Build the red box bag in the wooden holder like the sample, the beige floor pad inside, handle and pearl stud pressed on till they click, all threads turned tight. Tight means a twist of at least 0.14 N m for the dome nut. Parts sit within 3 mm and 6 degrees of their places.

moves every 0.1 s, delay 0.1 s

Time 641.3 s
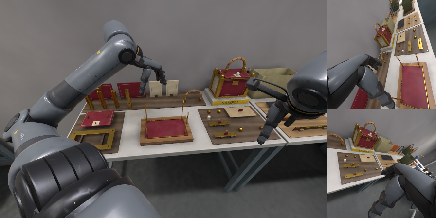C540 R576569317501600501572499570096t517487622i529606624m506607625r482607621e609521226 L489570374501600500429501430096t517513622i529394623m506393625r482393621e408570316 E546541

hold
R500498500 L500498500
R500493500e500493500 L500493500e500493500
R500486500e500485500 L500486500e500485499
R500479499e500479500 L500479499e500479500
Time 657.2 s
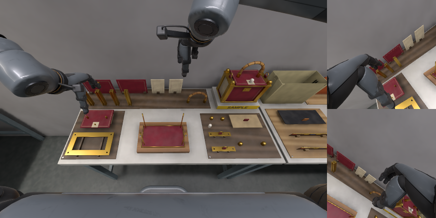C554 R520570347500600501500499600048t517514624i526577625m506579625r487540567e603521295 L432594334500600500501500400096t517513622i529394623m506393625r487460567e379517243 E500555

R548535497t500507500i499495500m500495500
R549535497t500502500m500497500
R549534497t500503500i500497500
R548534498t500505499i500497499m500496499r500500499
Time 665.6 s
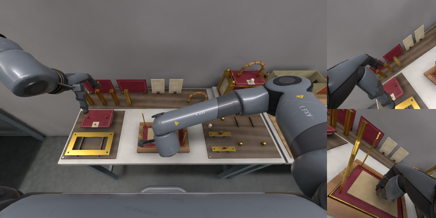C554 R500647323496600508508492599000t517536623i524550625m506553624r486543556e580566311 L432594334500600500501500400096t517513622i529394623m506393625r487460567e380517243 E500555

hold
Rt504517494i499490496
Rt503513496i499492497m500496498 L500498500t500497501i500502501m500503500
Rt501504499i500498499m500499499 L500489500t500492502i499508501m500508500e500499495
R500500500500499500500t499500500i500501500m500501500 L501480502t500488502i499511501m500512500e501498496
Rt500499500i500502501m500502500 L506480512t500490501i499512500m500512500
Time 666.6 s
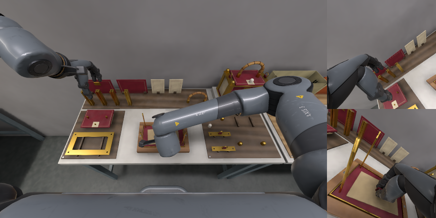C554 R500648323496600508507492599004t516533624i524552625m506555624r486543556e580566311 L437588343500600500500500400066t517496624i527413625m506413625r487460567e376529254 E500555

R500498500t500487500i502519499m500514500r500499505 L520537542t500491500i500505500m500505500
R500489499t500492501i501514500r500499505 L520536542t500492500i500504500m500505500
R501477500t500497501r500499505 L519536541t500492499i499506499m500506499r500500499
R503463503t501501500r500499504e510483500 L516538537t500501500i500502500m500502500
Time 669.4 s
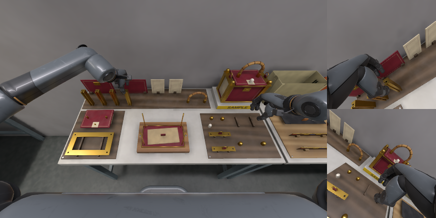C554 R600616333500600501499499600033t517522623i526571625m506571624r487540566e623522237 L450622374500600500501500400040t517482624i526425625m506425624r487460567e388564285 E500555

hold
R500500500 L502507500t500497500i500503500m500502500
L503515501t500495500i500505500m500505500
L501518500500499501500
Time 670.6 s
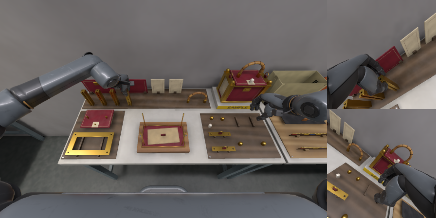C554 R600617333500600501499499600033t517522623i526571625m506571624r487540566e624522238 L451630374499600500502500400018t517472624i525438625m506438625r487460567e390567286 E500555

Lt501491497i500503498m500502498r500500498
L500500500t501483495i500507497m500505497r500500497
Lt502479493i499510496m500508496r500500497
Lt502482494i499510497r500500497
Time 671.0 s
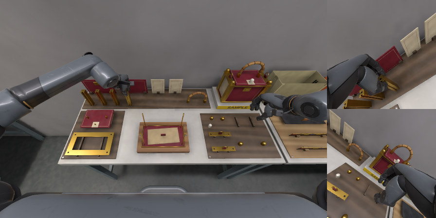C554 R600617333500600501499499600033t517522623i526571625m506571624r487540566e624522238 L451630374499600500502500400015t517470623i525438624m506439624r487460565e390567286 E500555

L500499500r500500497
L500497500m500509497r500500497
L500494500i499511497r500500497
L500487500
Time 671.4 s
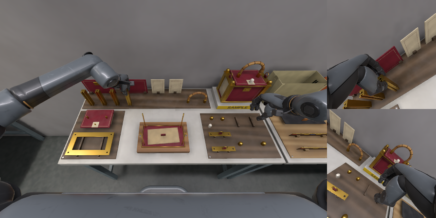C554 R600617333500600501499499600033t517522623i526571625m506571624r487540566e624522238 L451629374499600500502500400014t517469623i525438625m506439624r487460562e390567286 E500555

L501479499r500499497
L507467496
L515459492
L526462485m500508496r500499498
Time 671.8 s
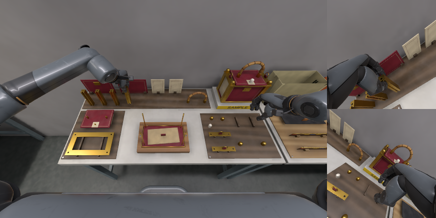C554 R600617333500600501499499600033t517522623i526571625m506571624r487540566e624522237 L452621373499600500502500400013t517469623i525439625m506439625r487459558e389564286 E500555

L537470478i499512495m500502498
L544475475
L545476475
L545476474
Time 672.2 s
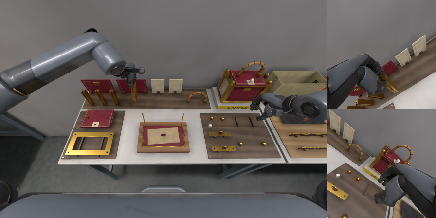C554 R600617333500600501499499600033t517522623i526571625m506571624r487540566e624522238 L467607365499600500502500400009t516467622i525438625m506444622r486458556e392560291 E500555

L544476474
L544477474t504485496m500500501r500499500
L544477474e530499524
L545477475499501500500e534499524
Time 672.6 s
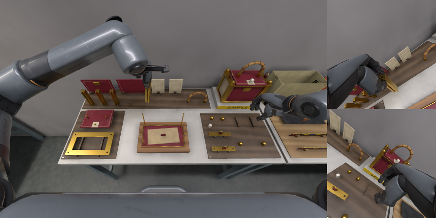C554 R600617333500600501499499600033t517522623i526571625m506571624r487540566e624522238 L486596354499600500502500400010t516467622i525438625m506444622r486458556e401558301 E500555

L545476475
L545476474e540484523
L544477474e538469521
L542481476e537464517
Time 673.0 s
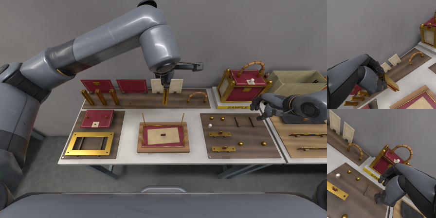C554 R600616333500600501499499600033t517522623i526571625m506571624r487540566e624522237 L505586343499600500501500400010t517466623i525437625m506444623r486457556e418555311 E500555

Re500498501 L537486479e534467511
L526500485e525481506
L515514491
L507519496i499515495
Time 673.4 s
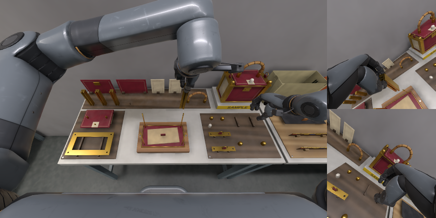C554 R600616333500600501499499600033t517522623i526571625m506571624r487540566e623521238 L521581334499600500501500400010t517466623i525437625m506444623r486457556e432542317 E500555

L502518499
L499511500500500499500
hold
L500500499
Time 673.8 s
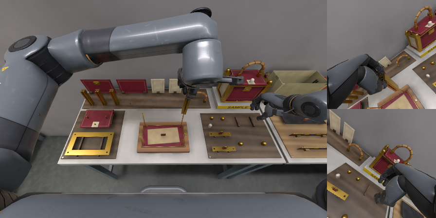C554 R600616333500600501499499600033t517522623i526571625m506571624r487540566e624521237 L523588333499600500501500400010t517466623i525437625m506444623r486457556e434545317 E500555

hold
hold
L499500500501496499500
L498500499502492498500e503494501
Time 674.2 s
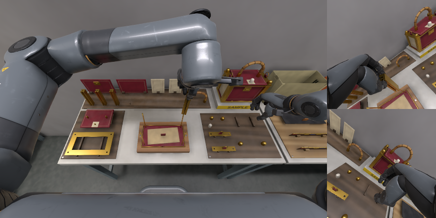C554 R600616333500600501499499600033t517522623i526571625m506571624r487540566e623521237 L523588333500600500501500400010t517466623i525437625m506444623r486457556e433545317 E500555

L497500497503488498500e507486501
L497501497503485497500e509484501
L498501497503487497500
L498500498502490499500e508490500
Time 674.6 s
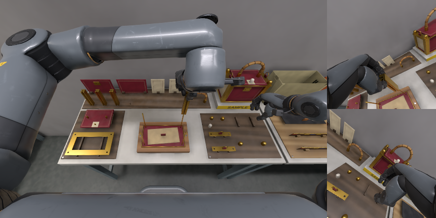C554 R600616333500600501499499600033t517522623i526571625m506571624r487540566e624521238 L522589333503600504518503402010t517466623i525437625m506444623r486457556e436541317 E500555

Re500501499 L499500499501495500500
hold
hold
hold
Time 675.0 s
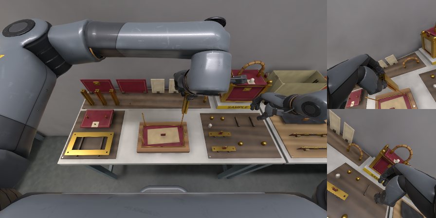C554 R600616333500600501499499600033t517522623i526571625m506571624r487540566e623522237 L521589332504600507527505404010t517466623i525437625m506444623r486457556e438537317 E500555

L499503500
L499507500e500499500
L500508500t505486495i499516494m500499500e501496500
L500507500e501495500
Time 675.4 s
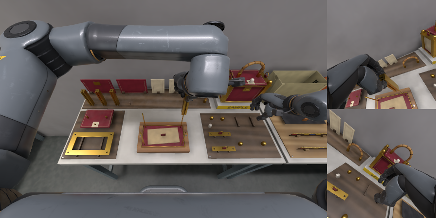C554 R600617333500600501499499600033t517522623i526571625m506571624r487540566e624522238 L521591332504600506527505404010t517466623i525437625m506444623r486457556e438538317 E500555

Re500502499 Le502496499
L500501500
L500500500500499500500
hold
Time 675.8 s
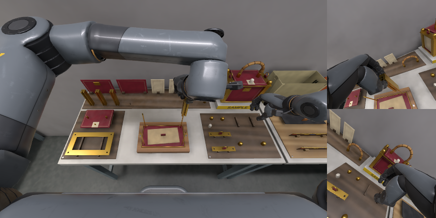C554 R600617333500600501499499600033t517522623i526571625m506571624r487540566e624522238 L521593332504600507527505404010t518467623i525437625m506443623r486457556e438536317 E500555

hold
L499508499
L499518499
L500529500
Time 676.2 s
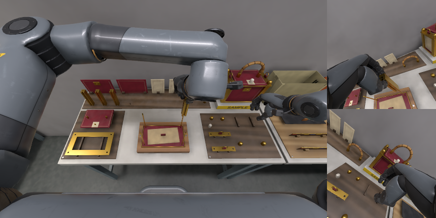C554 R600616333500600501499499600033t517522623i526571625m506571624r487540566e624522238 L521594332504600507527505404010t518467623i525437625m506443623r486457556e438537317 E500555

L500536500499500501500t502486495m500499501
L500540500
L500539500
L499535499500500500500
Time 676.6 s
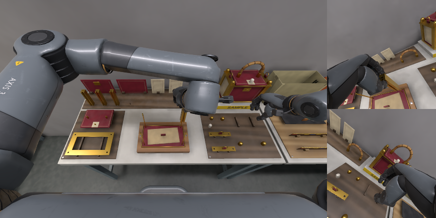C554 R600617333500600501499499600033t517522623i526571625m506571624r487540566e624522237 L521609332502600506527505404010t517467623i525437625m506443623r486457556e440543317 E500555

L500530499
L500522500e503515499
L500514500
L500508500
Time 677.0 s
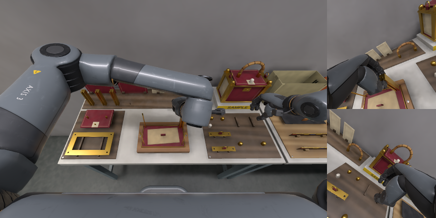C554 R600616333500600501499499600033t517522623i526571625m506571624r487540566e624522238 L521622332502600506527505404010t517467623i525437625m506443623r486457556e442550317 E500555

L500506500501500499500
hold
hold
hold
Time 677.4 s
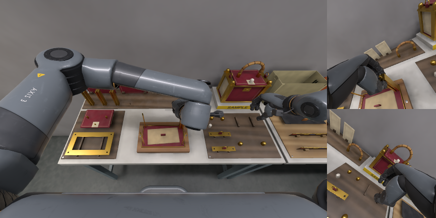C554 R600616333500600501499499600033t517522623i526571625m506571624r487540566e624522238 L521624332503600507527506404011t517467623i525438624m506442623r486457556e442551318 E500555

L500498500
L500495500
L500495500
hold
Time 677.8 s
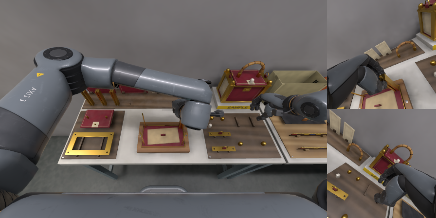C554 R600617333500600501499499600033t517522623i526571625m506571624r487540566e624522237 L521623332503600506527505404011t517467623i525438624m506442624r486457556e442551317 E500555

hold
hold
L499502500499501501500
L499504500499502502500
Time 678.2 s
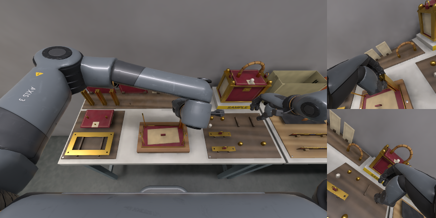C554 R600616333500600501499499600033t517522623i526571625m506571624r487540566e624522237 L521623332503600506527505404011t517467623i525438624m506442624r486457556e442551317 E500555

L499506501500501501500
L500506501502501498500
hold
hold
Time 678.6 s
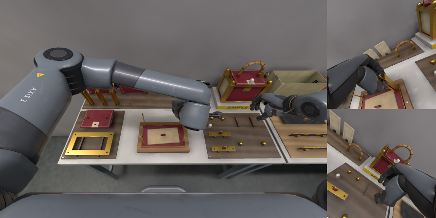C554 R600616333500600501499499600033t517522623i526571625m506571624r487540566e624522238 L521625333503600507525506403011t517467623i525438624m506442624r486457556e442551317 E500555

L500501500500499500500t503489497i499512496
Lt501496499i500504499
Lt500501500i500499500
Lt500501500i500499500m500498500
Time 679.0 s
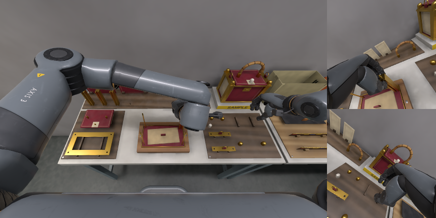C554 R600616333500600501499499600033t517522623i526571625m506571624r487540566e624522238 L521625333503600507526506404012t516468623i525437625m506442624r486457556e442551317 E500555

Lt500502500i500498500m500497500
L500499500t500502500i500498500m500496500
L500490500t500506500i501495500m500492500r500501502
L499480499t500508501i501493500m500489501r500501505
L496477498500501500500r500501505
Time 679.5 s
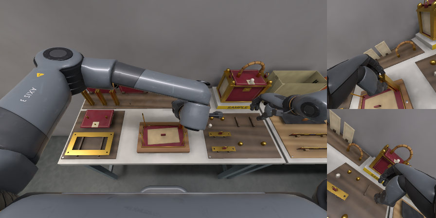C554 R600616333500600501499499600033t517522623i526571625m506571624r487540566e624522237 L521623333503600507526506404020t516472623i525434625m506437623r486457557e442551317 E500555

L492480496499503501500r500501505
L483496491498504501500m500498500r500501505
L475513487498505501500r500501504
L469529484498507502500r500501503
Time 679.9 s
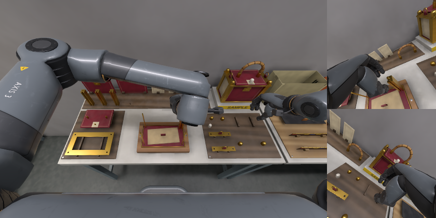C554 R600616333500600501499499600033t517522623i526571625m506571624r487540566e623522238 L517617331503600506522505403033t516478624i526428625m506429624r487459563e436546317 E500555

L468538484497509502500
L471542485497508502500e475516493
L476541487498507502500
L485534492498505501500
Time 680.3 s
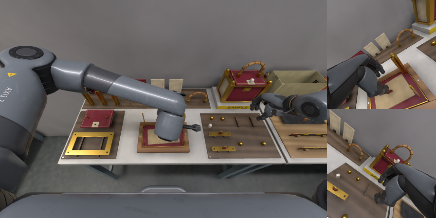C554 R600616333500600501499499600033t517522623i526571625m506571624r487540566e624522238 L505632324501600502511502401034t516478624i526428625m506428624r487460566e426550315 E500555

L493525496
L498514499500501501500
hold
L500500500500500500500
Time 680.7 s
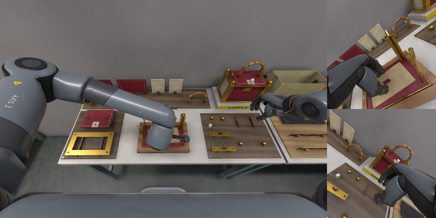C554 R600616333500600501499499600033t517522623i526571625m506571624r487540566e624522237 L500643322499600500506500400034t516478624i526428625m506428624r487460566e423555313 E500555

hold
Lt501496500i500503500m500502500
L500504501t501494500i500505500m500504500
L501509501m500504500
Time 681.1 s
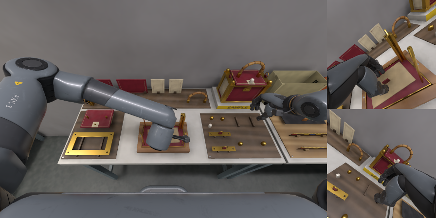C554 R600616333500600501499499600033t517522623i526571625m506571624r487540566e624522237 L500643322499600500506500400032t516477624i526429625m506429624r487460566e423555313 E500555

L501512501t500495500i500505500m500504500
L500510500t500496500i500505500m500504500
L499506500t500496500i500505500m500504500
Lt500495500i500505500m500504500
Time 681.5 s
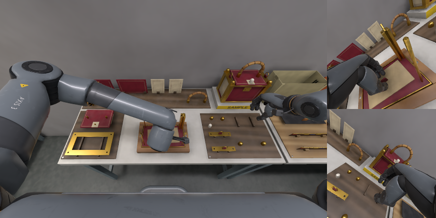C554 R600616333500600501499499600033t517522623i526571625m506571624r487540566e624522237 L500647322499600500506500400020t517471624i525435625m506434624r487460566e424557313 E500555

L500500500t500495500i500505500m500504500
Lt500495500i499505500m500504500
Lt500495500i499506500m500505500
Lt500495500i499506500m500505500
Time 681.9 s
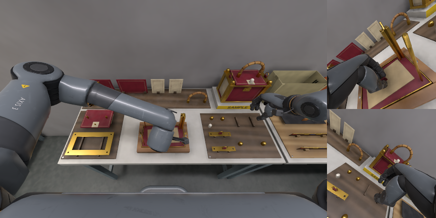C554 R600616333500600501499499600033t517522623i526571625m506571624r487540566e624522237 L500648322499600500506500400009t517465624i525441625m506439624r487460566e425558313 E500555

Lt500495500i499506500m500505500
Lt500500499i500501499m500505500
Lt500500499m500505500
Lt500494499i500505499m500500499
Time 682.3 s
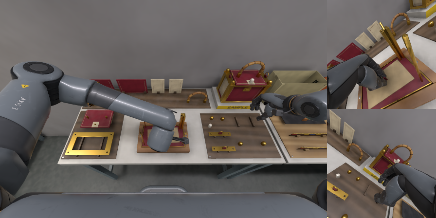C554 R600616333500600501499499600033t517522623i526571625m506571624r487540566e624522238 L500648322499600500506500400002t517463624i524445626m506445625r487460566e425558313 E500555

Lt501489498i499507499m500500499r500500498
Lt501489497r500500497
Lm500502499
Lt501491497r500500497
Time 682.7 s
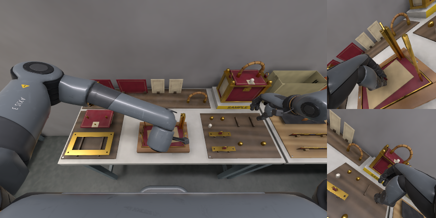C554 R600616333500600501499499600033t517522623i526571625m506571624r487540566e624522238 L500648322499600500506500400000t517462624i524445626m506445624r487460565e425558313 E500555

Lr500500497
Lr500500497
hold
L500500500500503500500r500499498
